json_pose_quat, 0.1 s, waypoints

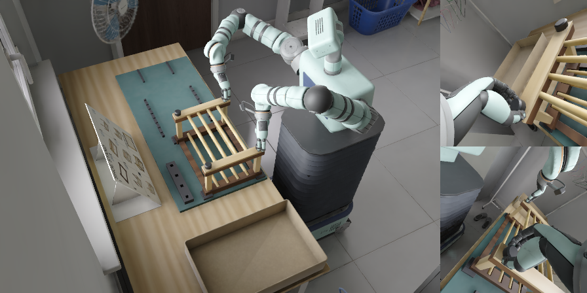R 428 -221 201, -1 -1 -100, 11 99 -1, 20, tips 13 24 104, 18 56 105, 3 57 105. L 427 91 202, 0 0 -100, -36 -93 0, 20, tips 13 -23 104, 17 -57 105, 3 -54 105. Base. Camera 1049 1003 1489, -28 -58 -76, -90 43 1
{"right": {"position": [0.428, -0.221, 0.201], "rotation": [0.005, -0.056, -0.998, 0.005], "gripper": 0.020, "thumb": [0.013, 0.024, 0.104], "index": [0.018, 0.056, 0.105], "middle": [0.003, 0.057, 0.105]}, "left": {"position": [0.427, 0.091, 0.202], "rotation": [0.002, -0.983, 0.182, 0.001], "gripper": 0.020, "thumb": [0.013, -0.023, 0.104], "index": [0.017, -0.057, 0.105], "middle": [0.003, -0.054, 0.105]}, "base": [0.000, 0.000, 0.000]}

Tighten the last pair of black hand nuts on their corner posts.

{"right": {"position": [0.429, -0.219, 0.202], "rotation": [0.000, -0.248, -0.969, 0.000], "gripper": 0.006, "thumb": [0.015, 0.042, 0.099], "index": [0.017, 0.045, 0.102], "middle": [0.003, 0.050, 0.102]}, "left": {"position": [0.429, 0.091, 0.202], "rotation": [0.002, -0.928, 0.373, 0.001], "gripper": 0.006, "thumb": [0.013, -0.039, 0.099], "index": [0.017, -0.044, 0.101], "middle": [0.004, -0.049, 0.103]}}
